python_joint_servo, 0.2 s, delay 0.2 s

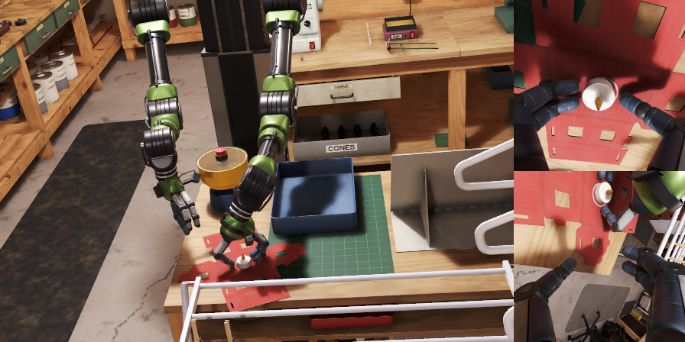R joints -17 39 69 0 -108 -24, 727 19 110, 48 42 -77, 58 50 64, 60, tips 0 -39 145, 12 38 147, -12 38 147. L joints 0 44 45 36 -69 114, 748 157 6, 0 0 -100, 52 -86 0, 47, tips 0 32 129, 12 -31 131, -12 -31 130. Torso joints 630. Base. Camera 2152 609 1078, -85 -23 -48, -19 97 -13
right.servo_j([-0.304, 0.684, 1.210, 0.002, -1.891, -0.412])
right.gripper.move(0.060)
right.move_thumb(0.000, -0.039, 0.145)
right.move_index(0.012, 0.038, 0.147)
right.move_middle(-0.012, 0.038, 0.147)
left.servo_j([-0.006, 0.760, 0.791, 0.623, -1.207, 1.995])
left.gripper.move(0.047)
left.move_thumb(0.000, 0.032, 0.129)
left.move_index(0.012, -0.031, 0.131)
left.move_middle(-0.012, -0.031, 0.130)
torso.move(0.630)
base.move(0.000, 0.000, 0.000)

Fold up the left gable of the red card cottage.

right.move_thumb(0.000, -0.039, 0.146)
left.servo_j([0.072, 0.678, 1.040, 0.629, -1.404, 2.006])
left.move_thumb(0.000, 0.033, 0.129)
left.move_index(0.012, -0.031, 0.130)
